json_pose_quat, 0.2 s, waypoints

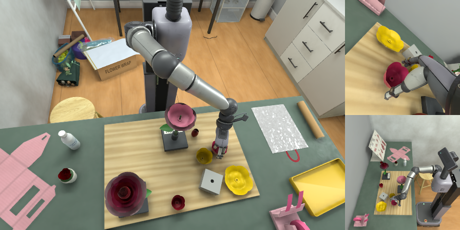R 555 152 990, 4 10 -99, 93 -37 0, 81, tips 13 -10 103, 20 89 104, 5 88 105, -8 34 55. Base. Camera 761 -179 1713, -47 18 -86, 18 98 10
{"arm": {"position": [0.555, 0.152, 0.990], "rotation": [0.029, -0.826, -0.561, -0.043], "gripper": 0.081, "thumb": [0.013, -0.010, 0.103], "index": [0.020, 0.089, 0.104], "middle": [0.005, 0.088, 0.105], "ring": [-0.008, 0.034, 0.055]}, "base": [0.000, 0.000, 0.000]}

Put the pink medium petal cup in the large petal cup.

{"arm": {"position": [0.554, 0.152, 0.989], "rotation": [0.029, -0.826, -0.561, -0.044], "gripper": 0.078, "thumb": [0.013, -0.003, 0.104], "index": [0.020, 0.083, 0.105], "middle": [0.005, 0.084, 0.105]}}
